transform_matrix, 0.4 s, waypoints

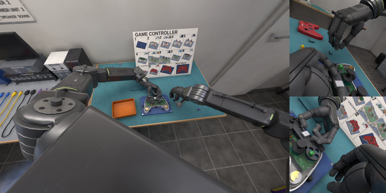R 453 24 62, 0 0 -100, 63 78 0, 8, tips 13 29 105, 20 49 105, 6 50 105, -8 34 55, -18 33 50. L 414 124 42, -73 -55 -40, -60 80 0, 12, tips 14 -22 91, 14 -56 92, 6 -36 62, -8 -34 56, -18 -33 49. Base. Head 29 59. Camera 114 34 567, 45 25 -86, 48 -88 0
right matrix: -0.776 0.631 0.002 0.453 0.631 0.776 0.001 0.024 -0.001 0.002 -1.000 0.062; gripper: 0.008; thumb: 0.013 0.029 0.105; index: 0.020 0.049 0.105; middle: 0.006 0.050 0.105; ring: -0.008 0.034 0.055; little: -0.018 0.033 0.050
left matrix: -0.321 -0.602 -0.731 0.414 -0.243 0.798 -0.551 0.124 0.915 0.000 -0.403 0.042; gripper: 0.012; thumb: 0.014 -0.022 0.091; index: 0.014 -0.056 0.092; middle: 0.006 -0.036 0.062; ring: -0.008 -0.034 0.056; little: -0.018 -0.033 0.049
base: 0.000 0.000 0.000
head: 0.502 1.024

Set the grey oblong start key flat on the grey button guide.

right matrix: -0.776 0.631 0.002 0.454 0.631 0.776 0.001 0.024 -0.001 0.002 -1.000 0.062; gripper: 0.007
left matrix: -0.327 -0.595 -0.734 0.413 -0.232 0.804 -0.548 0.124 0.916 -0.009 -0.401 0.038; middle: 0.005 -0.036 0.063
